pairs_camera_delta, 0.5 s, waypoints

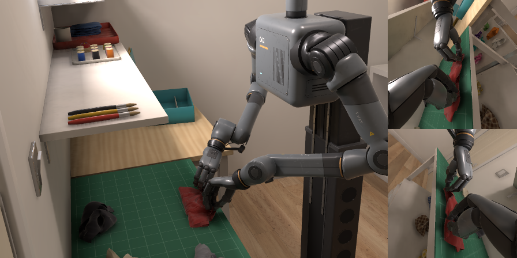R 37 203 1535, -33 91 24, -22 17 -96, 0, tips 17 43 121, 24 56 124, 6 55 123, -13 51 121. L 68 250 1408, -35 90 26, 68 43 -59, 0, tips 16 -44 121, 24 -55 124, 6 -55 124, -13 -52 121. Base. Camera 1581, -6 -92 -38

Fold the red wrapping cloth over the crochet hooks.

R: position x=+7 y=+3 z=+4 rotation rx=+0.0 ry=+0.0 rz=+0.1 thumb thumb_x=+0 thumb_y=-6 thumb_z=+2 index index_x=+0 index_y=+2 index_z=+0 middle middle_x=+0 middle_y=+4 middle_z=+1 ring ring_x=-1 ring_y=+7 ring_z=+0 | L: position x=+7 y=+4 z=+3 thumb thumb_x=+1 thumb_y=+7 thumb_z=+2 index index_x=+0 index_y=-3 index_z=+0 middle middle_x=+0 middle_y=-4 middle_z=+1 ring ring_x=-1 ring_y=-7 ring_z=+0 | base forward=+0 left=+0 turn_left=+0.0
